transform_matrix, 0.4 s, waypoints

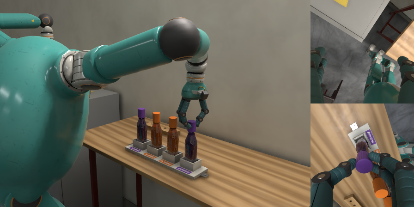R 359 -400 178, -2 2 -100, -91 41 2, 19, tips 0 -17 145, 12 19 146, -12 19 146. L 258 430 296, -1 0 -100, 49 -87 0, 126, tips 0 75 145, 12 -74 147, -12 -74 147. Base. Camera -402 -961 501, 69 67 -26, 70 -72 0
right matrix: -0.411 -0.911 -0.019 0.359 -0.912 0.411 0.017 -0.400 -0.007 0.024 -1.000 0.178; gripper: 0.019; thumb: 0.000 -0.017 0.145; index: 0.012 0.019 0.146; middle: -0.012 0.019 0.146
left matrix: 0.869 0.494 -0.009 0.258 0.494 -0.869 0.000 0.430 -0.007 -0.005 -1.000 0.296; gripper: 0.126; thumb: 0.000 0.075 0.145; index: 0.012 -0.074 0.147; middle: -0.012 -0.074 0.147
base: 0.000 0.000 0.000

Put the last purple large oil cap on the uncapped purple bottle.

right matrix: -0.979 -0.205 0.008 0.356 -0.205 0.978 0.030 -0.401 -0.014 0.028 -1.000 0.174; gripper: 0.004; thumb: 0.000 -0.001 0.139; index: 0.012 0.008 0.142; middle: -0.012 0.005 0.142
left matrix: 0.869 0.494 -0.009 0.258 0.494 -0.869 0.001 0.429 -0.007 -0.005 -1.000 0.296
